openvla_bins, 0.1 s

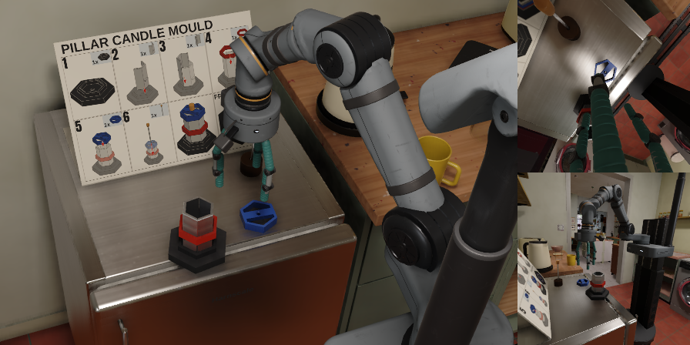R -23 14 1565, -6 71 70, 98 -7 16, 90. Camera 1242, 6 -71 -70

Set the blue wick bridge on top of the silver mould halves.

133 135 141 128 124 125 179
